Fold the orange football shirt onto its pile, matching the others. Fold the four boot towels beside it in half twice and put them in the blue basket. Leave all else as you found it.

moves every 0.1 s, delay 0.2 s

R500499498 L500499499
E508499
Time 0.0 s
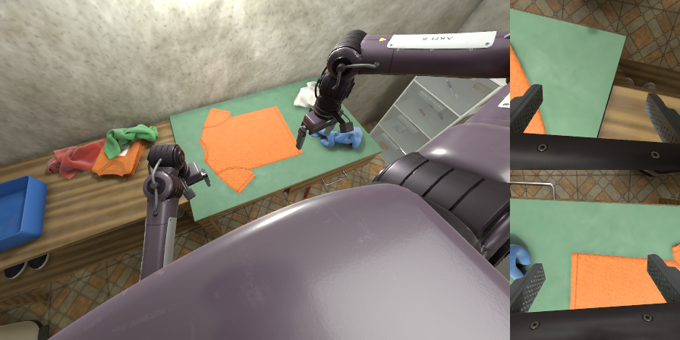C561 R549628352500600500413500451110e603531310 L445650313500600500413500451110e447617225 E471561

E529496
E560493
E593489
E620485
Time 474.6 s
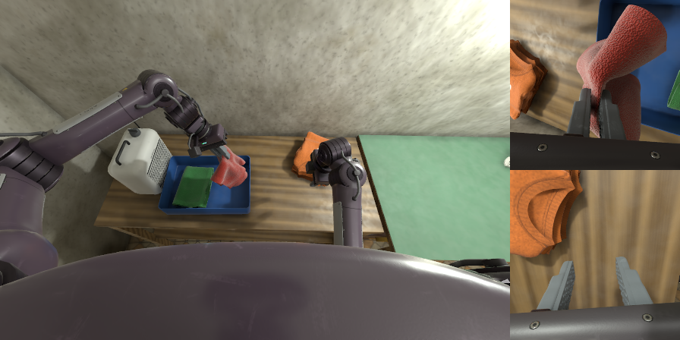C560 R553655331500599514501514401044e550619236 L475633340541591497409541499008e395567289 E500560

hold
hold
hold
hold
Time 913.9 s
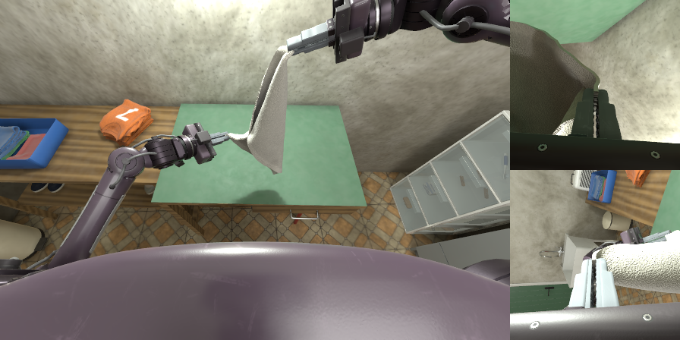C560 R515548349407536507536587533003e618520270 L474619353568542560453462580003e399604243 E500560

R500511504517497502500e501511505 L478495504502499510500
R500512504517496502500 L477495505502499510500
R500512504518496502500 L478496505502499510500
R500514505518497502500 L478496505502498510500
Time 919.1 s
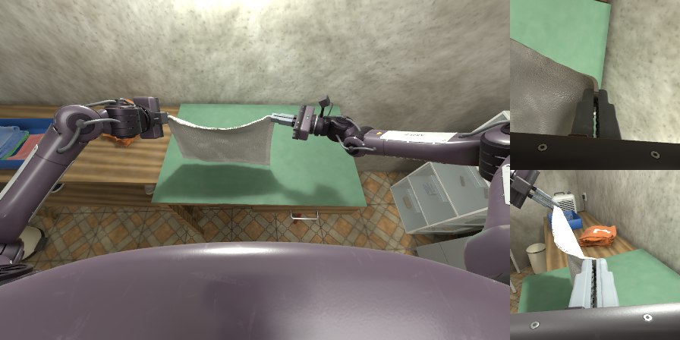C560 R513613368405509531532500595003e606557291 L425613368501567574500426567003e382584253 E500560

hold
R501499503 L500499502
R501499507 L500499506
R501500508 L500499508
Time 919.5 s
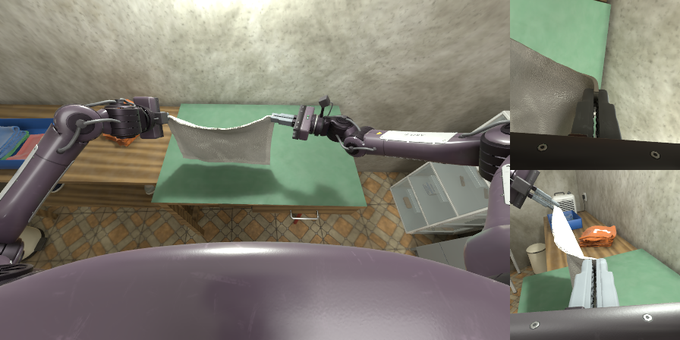C560 R513613369406509531532500595003e606557291 L425613368501567574500426567003e382584254 E500560

R501500508 L500500508500501501500
R501499508 L501500507
R501499508 L501500507501500501500
R501500507501500501500 L500501507
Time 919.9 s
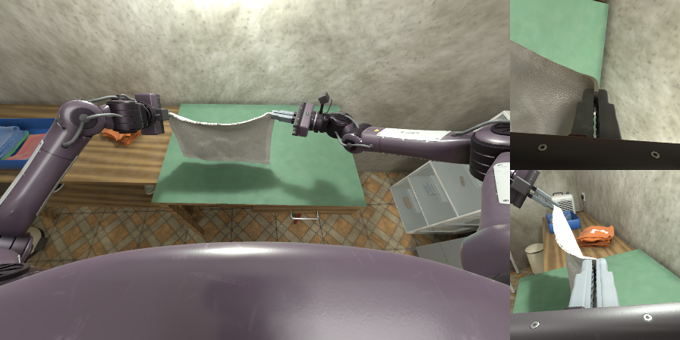C560 R513613373405509531531500595003e603559292 L425613373501567574501426567003e384585257 E500560

R501501507 L500501506
R501501506 L500502505
R501500504 L501502504
R501502503501500499500 L500503503
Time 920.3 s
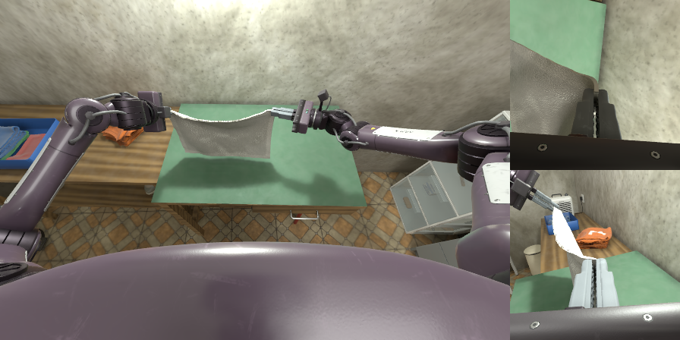C560 R513614376405508531531500595003e601561294 L424614376500567574501426567003e385586259 E500560

R501504503502500499500 L500504502
R501506501 L500505501
R501506498 L500505499
R501506495502499500500 L501506495
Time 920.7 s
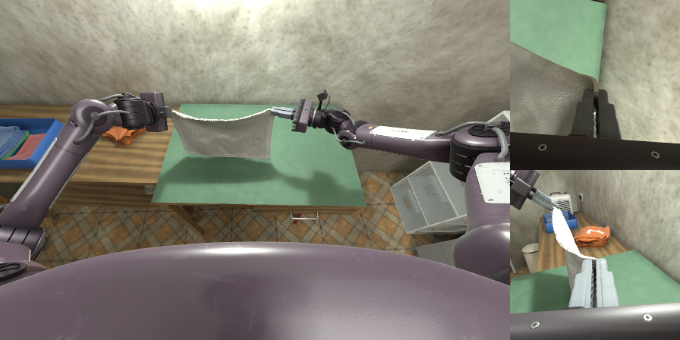C560 R514617378405509531531499595003e599563294 L424617377500567574501426567003e386587259 E500560

R501506492 L501506491
R501506489501499499500 L500506489
R501506487501499499500 L500505488
R501505487501499500500 L500505487500500500500
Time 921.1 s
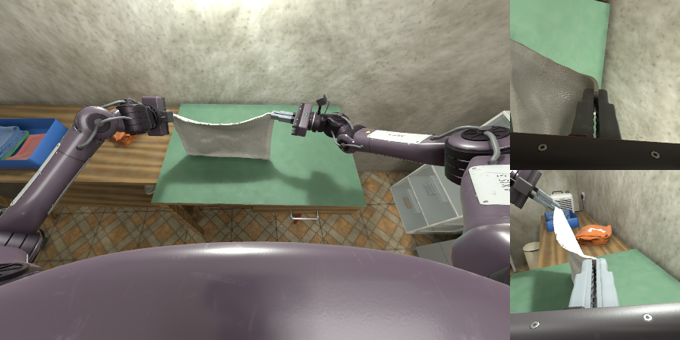C560 R514619375405509530530497595003e599565294 L425619374500567575501425567003e385586256 E500560

R501504487501499500500 L500504487499500500500
R500504486501498500500 L500504486
R500504485501498500500 L500503485
R500504484501498500500 L500503485
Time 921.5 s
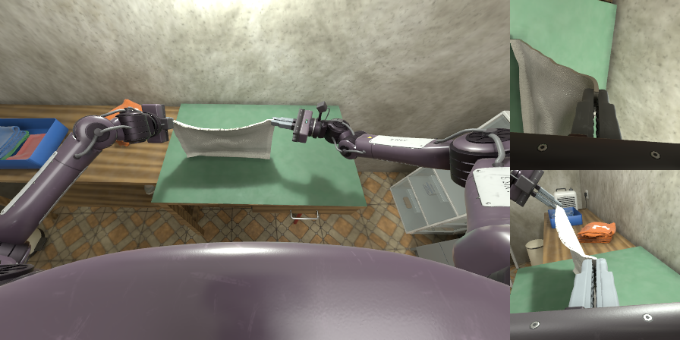C560 R514622370404508528528496596003e601565292 L425622369500567574501426567003e382585252 E500560

R500503484 L501504484499500500500
R500504484501498499500 L500504484
R500504485502498499500 L500504485499500501500
R500504485502498499500 L500505485498500501500
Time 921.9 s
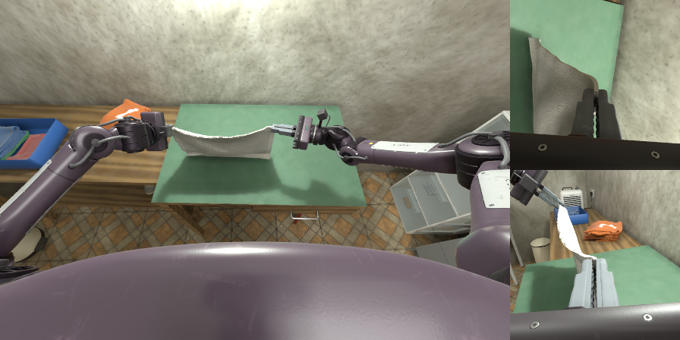C560 R514624363404509526525495597003e603564291 L424624362500568573501427568003e380582247 E500560

R501505485501498499500 L500505485
R500505485501497499500 L500505485498501500500
R500505484 L500505485498501500500
R500505485501498499500 L500505485498500500500
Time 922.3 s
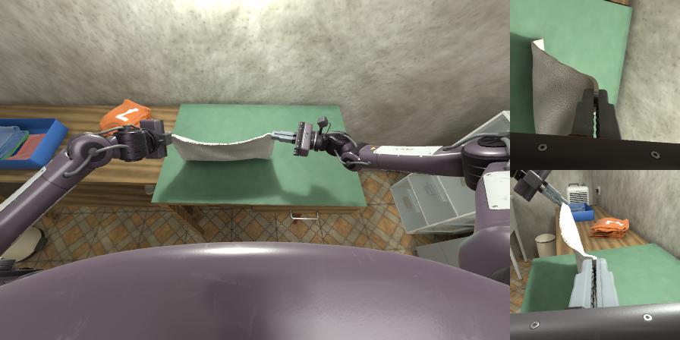C560 R514626358403510523523493597003e605564290 L424626357500570571501429570003e377580244 E500560

R501505486501498499500 L500506485498500500500
R501506486501498499500 L500507486497500500500
R500507486499498499500e503504496 L500507487496500500500
R500508487499498499500e504506494 L500508487496500501500
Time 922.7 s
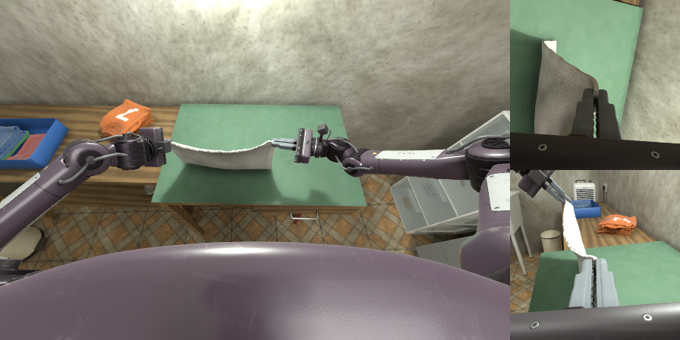C560 R514629352403511521520492598003e606563289 L424629351500573569501431573003e376577241 E500560

R500508487499498499500e503506495 L500508486496500501500
R501508487499498499500 L500508486496500500500
R500508487498498499500 L500509487496500500500
R500509487498498499500 L500509488496500500500
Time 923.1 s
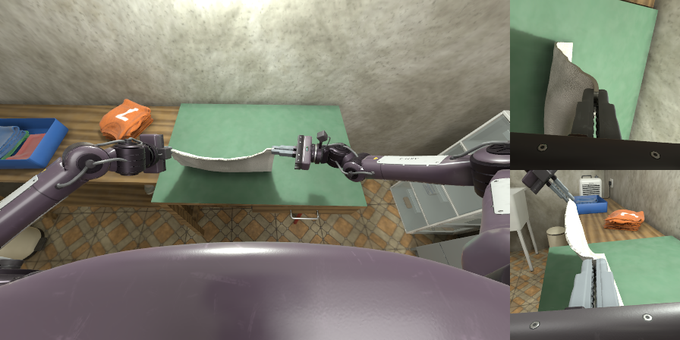C560 R514633346402513518517494598003e608565287 L424633345500577564501436577003e375575240 E500560

R500509488499498499500 L500509488496501500500
R500509489499498499500 L500509489497501500500
R500508489498498499500 L500508489497500500500
R501508489498498499500 L500508489496500500500
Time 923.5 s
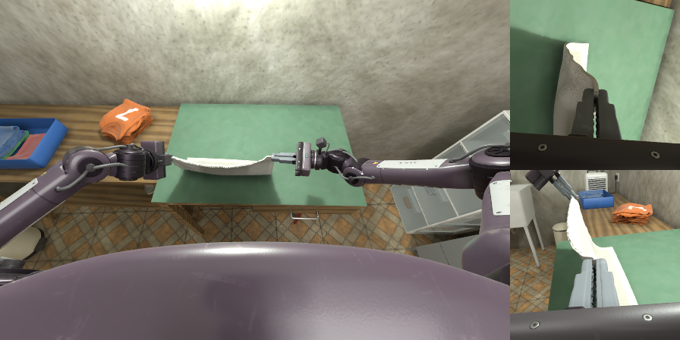C560 R514637342402514515515496599003e608566286 L424637341501580560501440580003e374574239 E500560

R501508489498498499500 L500509489496500500500
R500508490498499499500e501505496 L500509490496500500500
R500508491498499499500e502506495 L500508490496500501500
R501508491498499499500 L500507491497500501500
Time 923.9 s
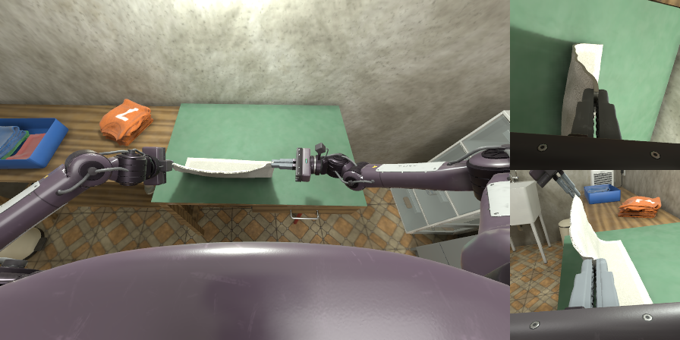C560 R514641337402516513513499599003e608567285 L424641337501583556501444583003e374574239 E500560

R501508491498499499500 L500508491497500500500
R501508492499499499500 L500508491496500500500
R500507492499499499500 L500507492497500500500
R500507493498499499500 L500506493497500500500
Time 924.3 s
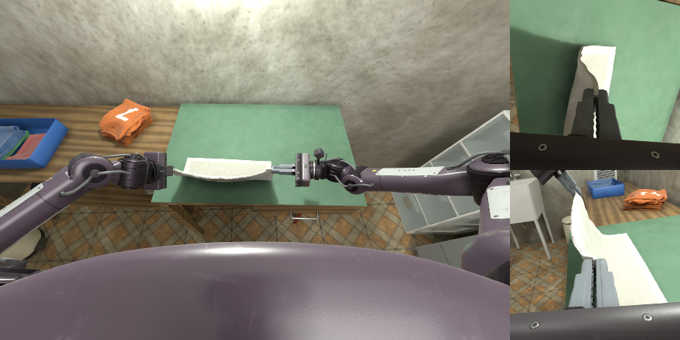C560 R514645334402518511512502599003e608569284 L424645333500586551501449586003e375575239 E500560

R500507493 L500507492497500500500
R501506493499499499500 L500507493497500500500
R500505493499499499500 L500506493
R500505494498499500500 L500505494498500500500
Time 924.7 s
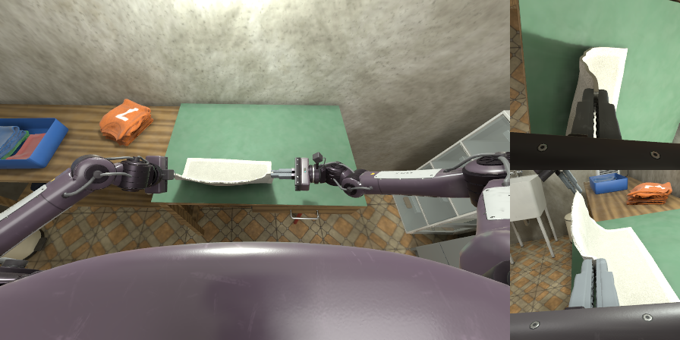C560 R514648331402520510511504599003e608569284 L424648331500588548501452588003e375576238 E500560

R500505494 L500505494498500500500
hold
R500500499 L500500498499500500500
R501500499500500499500
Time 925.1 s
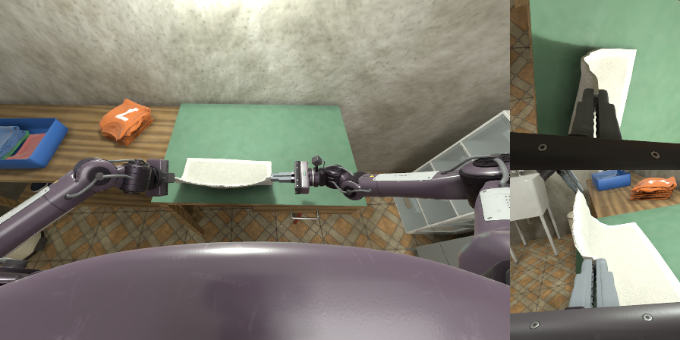C560 R514650330402520509510505599003e607571284 L424650329500589546501454589003e375576238 E500560

hold
hold
R500499499
hold
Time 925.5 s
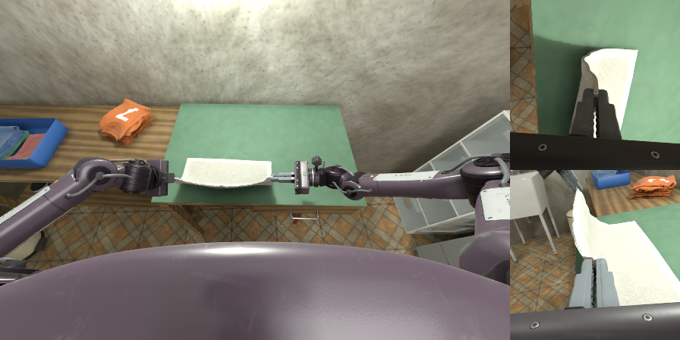C560 R514650330403521509511505599003e608570284 L424650329500589545501455589003e375576238 E500560

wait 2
R500500500498500500500 L501501501499500500500
R500502502496500499500 L501502502498500500500
R501503504495501498500 L500503503498500500500
R501503504494501497500 L499504504497500500500
R501504504494501497500 L500504504497500500500
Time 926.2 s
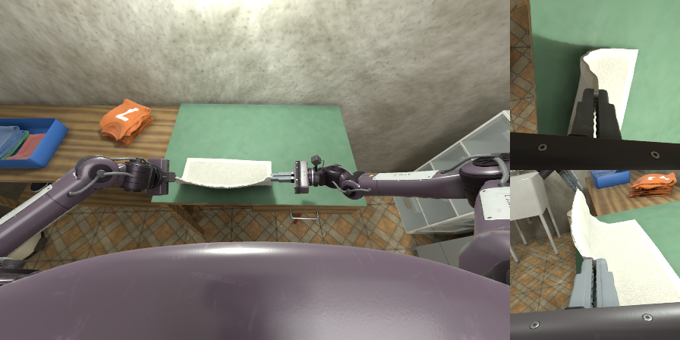C560 R514651331403522509511509599003e607570285 L424651330501590544501456590003e377579240 E500560

R500504504493502497500 L500504504497499500500
R500504505493502497500 L500504504497499501500
R501504505493502497500 L500504505497500501500
R501504506492502497500 L500504506496500500500
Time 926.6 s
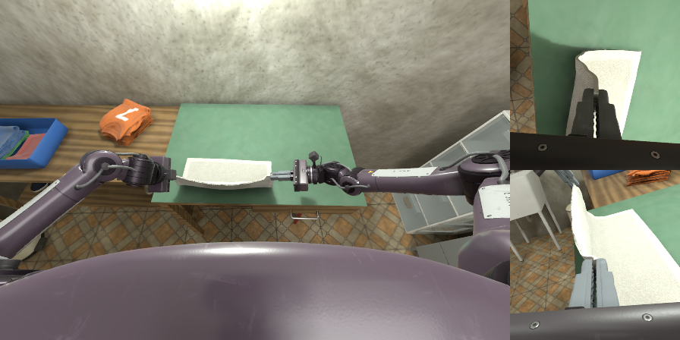C560 R514653333404528509515519597003e606569286 L424653333500592540500460592003e379583243 E500560

R500504506492502497500 L500505506496500500500
R500504506491502497500 L500505506496500500500
R500504506491502497500 L500505506496500500500
R501505506491502496500 L500505507496500500500
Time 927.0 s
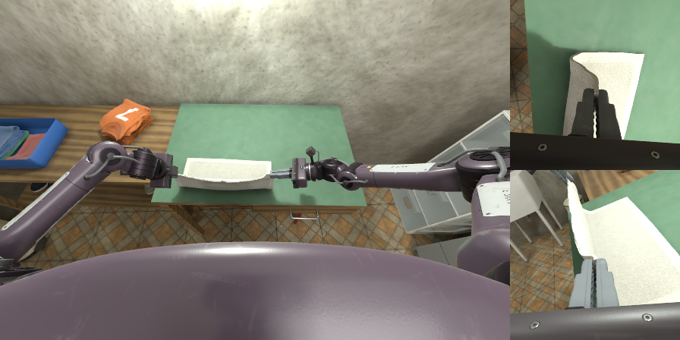C560 R514655336406533508518529594003e605569287 L424655335500594535501465594003e383587248 E500560

R501505506491502496500 L500504507496500500500
R500505507491502496500 L500504507496500500500
R500504508491503496500 L500505508496500500500
R500504508491504496500 L500505508496499500500
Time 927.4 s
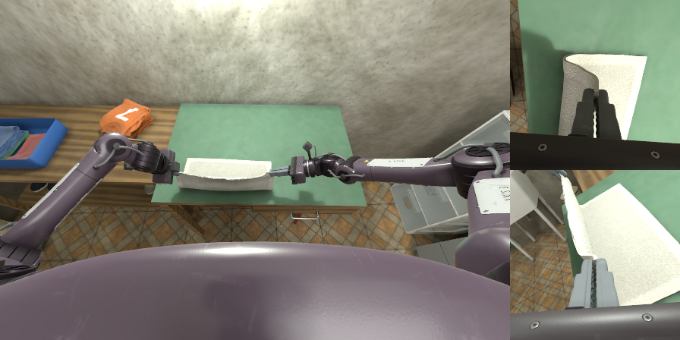C560 R514657339408539506523540589003e603569290 L424658339500596529501471596003e387590254 E500560

R500504508490505496500 L500504508496499500500
R500504508490505496500 L500504508496500500500
R501504509491505495500 L500504509496500500500
R501505510491505495500 L500504509496500500500
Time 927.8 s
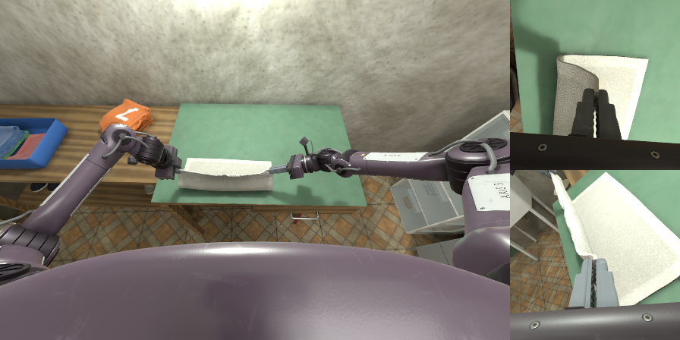C560 R514660343411545505531551580003e601568291 L424660343500597524500476597003e391592260 E500560

R500504509490505496500 L500504509495500501500
R500504508490505496500 L500504509495500501500e510495521
R501504509490505495500 L500504510496500500500e508493520
R500505509490505495500 L499504510496500500500
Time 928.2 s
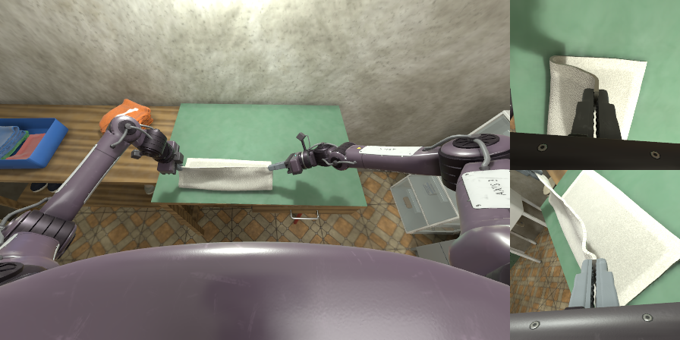C560 R514662348415553504541561568003e598568294 L424663348500599516500484599003e395592268 E500560

R500505508490505495500 L500504508496500500500
R500505508491505495500 L500504508496500500500
R500505508493505495500 L500506508496500500500
R500506508493506495500 L500506508497500500500
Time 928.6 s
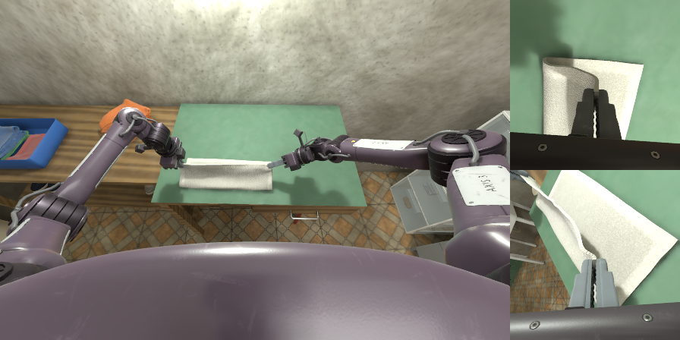C560 R514665352420559502551567555003e593568296 L424665352500599510500490599003e399591275 E500560

R501506508493506494500 L500506508497500501500
R500506506493506494500 L500506508497500501500
R501507507493506494500 L500506508497500500500
R500507507494505495500 L500506507497500500500
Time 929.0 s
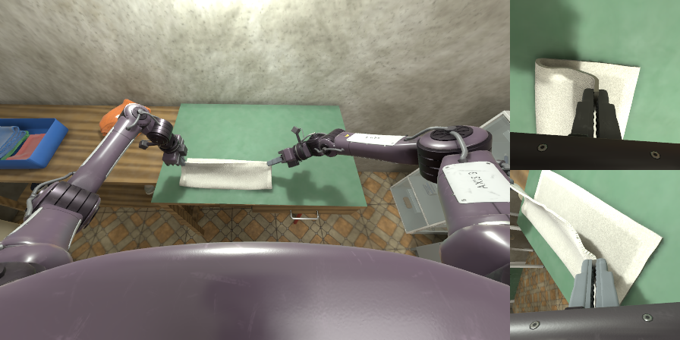C560 R514668355424565502559567545003e589569299 L423668356500600506500494600003e404589282 E500560

R500506506494505495500 L500506506497500500500
R501506505493506495500 L499506506497500500500
R501506505494506495500 L500506505497500500500
R501507505495505495500 L501505504
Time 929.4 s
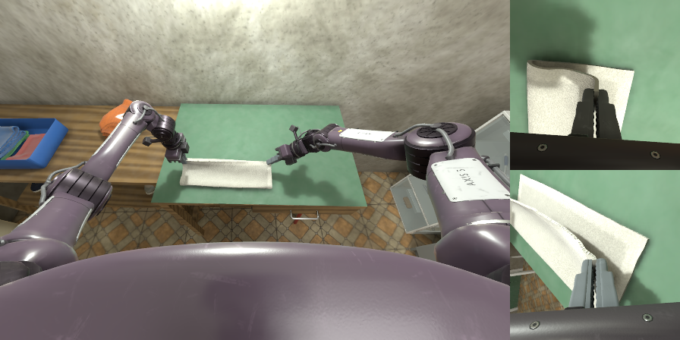C560 R514671359430571501567566533003e584569301 L423672360500600501500499600003e410587288 E500560

R500506504496504496500 L500505504498500500500
R500505503496504496500 L500506503
R500506503497504496500 L501505504499500501500
R500506503497504497500 L500505503499500501500
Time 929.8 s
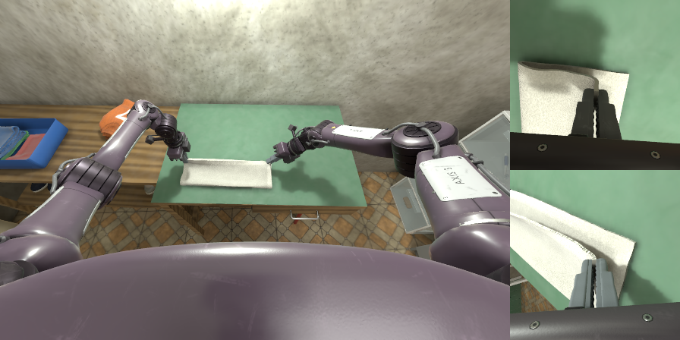C560 R514674361435576501574563521003e579571302 L423675363500600497500503600003e415584293 E500560

R501505503497504497500 L500504502499500500500
R501504503498503497500 L500504501499500500500e517493511
R500505502498503497500 L500504501499500500500e518493511
R500505501498503497500 L501504501499500500500e518491511
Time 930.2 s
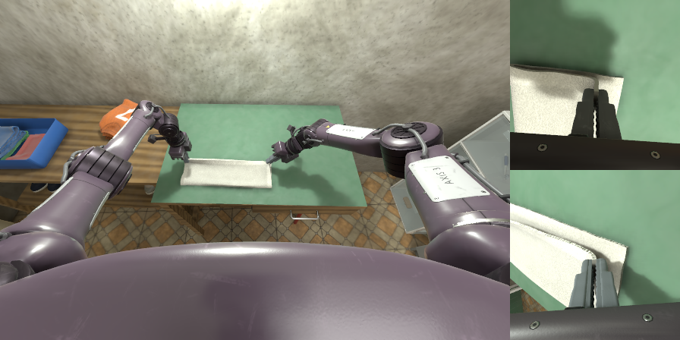C560 R514677364439579501578561515003e574572303 L423678365500600496501504600003e421582297 E500560

R500504501498503497500 L501503500499500501500
R501504501498503498500 L501503498
R500504499498502498500 L501501498499500500500
R501501499 L501500497
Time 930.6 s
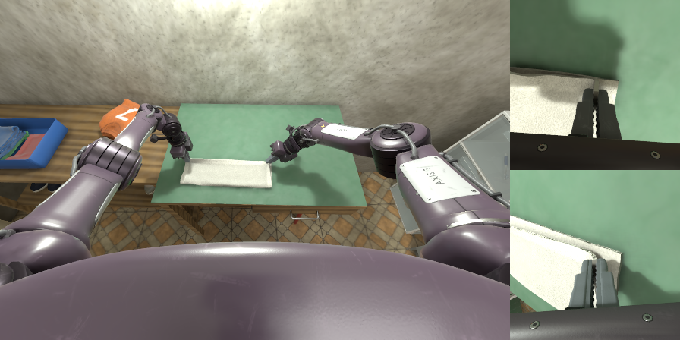C560 R513680365442581501581558510003e570574303 L423681367499600494501506600003e427579300 E500560

hold
hold
hold
R500499498500501500500
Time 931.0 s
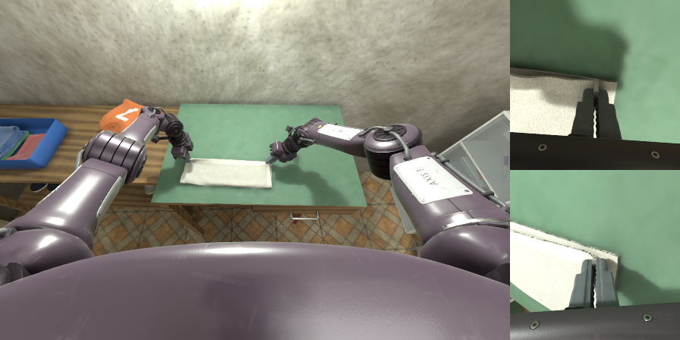C560 R513681365443582500582557509003e569574303 L423681367500600493501507600003e429577301 E500560

R500499498500501500510 L500497496501500500510e498503498
R500499498500500500506 L500497499503500500500e494508495
R500498499500500500509 L500497501504500500521e491511492
R499497498 L500497501505500500500e491510492
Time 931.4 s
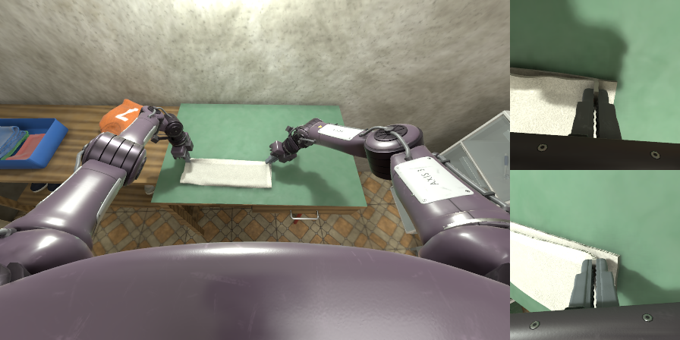C560 R513680365442582500581557508004e569574303 L423681368500600496501504600003e427579300 E500560

R499497498500500500504 L500497501505500500531e492507493
R499498498 L501497502505500500500
R500498498 L502497502505499500519
R503495498 L501497502505499500500
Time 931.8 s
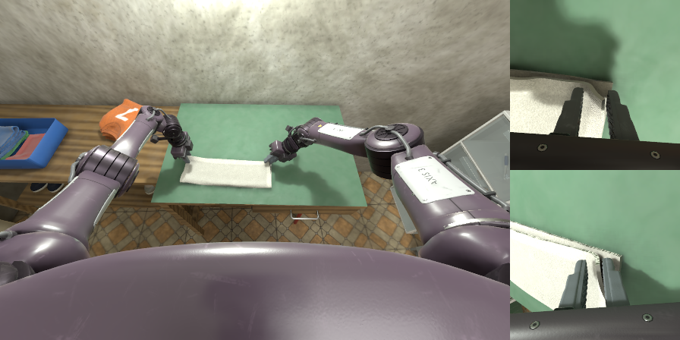C560 R513680365442582500581557508016e569574303 L423681370500600503501497600041e421584295 E500560

R506490498 L501496502505500500500
R507489498 L501490501504500500500
R508490498 L500483498504500500500
R507490498 L499480497504500500500
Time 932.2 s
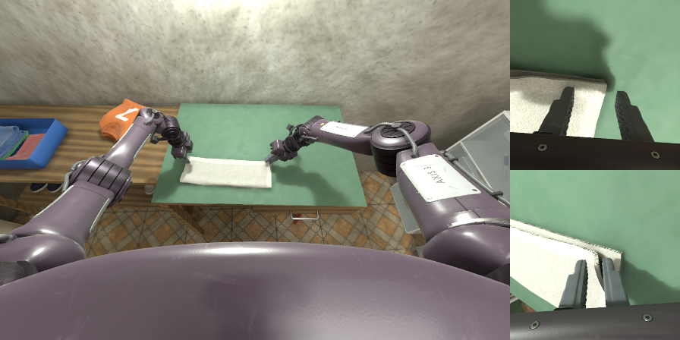C560 R514677365442582500581557508016e573571304 L423679371500600509500491600044e417587291 E500560

R507490497 L499481497503501499500
R507490497501500499500 L500486497502504500500
R508491496501501498500 L501492496500507501500
R508491494501501498500 L501495495499509501500
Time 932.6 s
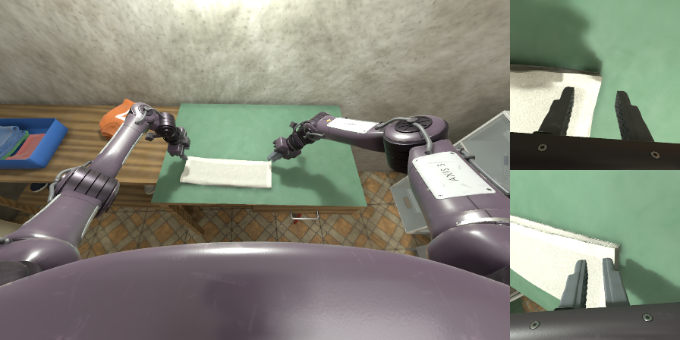C560 R518673365443582501582557508016e578568304 L422671371500599514503486599044e410589286 E500560

R509489494501502497500 L500494496499510501500
R509488493501502497500 L500494495499511501500
R509487492501501497500 L501494495500511502500
R510487491501502497500 L500494495500512502500
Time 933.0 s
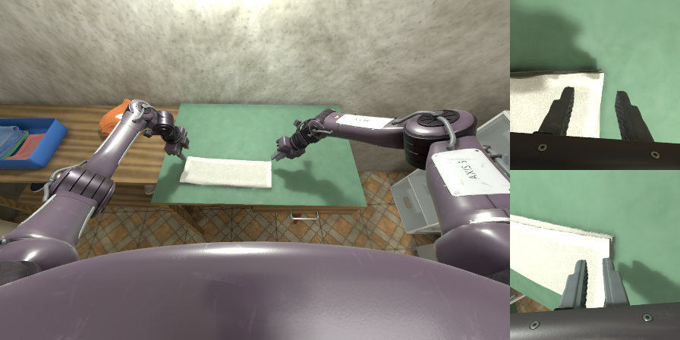C560 R521669362447584504584553507016e585563303 L422670369500599512518488598044e409587286 E500560

R511487491501502496500 L500495494499512501494
R512487490501502496500 L501495495499512501500
R511487490501502496500e511486496 L501495495499513502500
R511487489501502496500e511485495 L500496495499513502500
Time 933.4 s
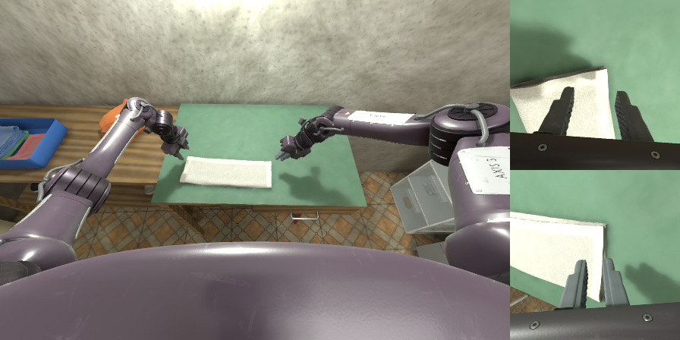C560 R526663359452587507587548506016e592557300 L422668367500599512536489593038e407586286 E500560

R512487488502502496500 L500497494499513502500
R512487487501502495500 L500497494499513502500
R511487486501501495500 L501497494499514502500
R511487485501500494500 L500498494499514501500
